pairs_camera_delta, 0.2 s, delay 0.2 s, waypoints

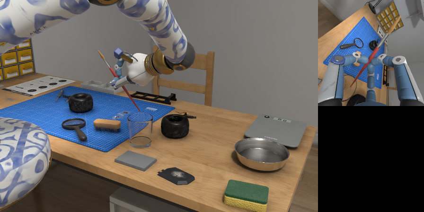R -124 -85 986, -70 16 69, 48 -61 63, 5, tips 0 -16 133, 7 4 132, -7 4 132. Camera 483, 0 -94 -35

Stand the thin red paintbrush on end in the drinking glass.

position x=+6 y=+34 z=+13 rotation rx=-0.8 ry=+0.1 rz=-0.5 grip=-5 thumb thumb_x=+0 thumb_y=+4 thumb_z=-2 index index_x=-4 index_y=-3 index_z=-3 middle middle_x=+5 middle_y=-2 middle_z=-3
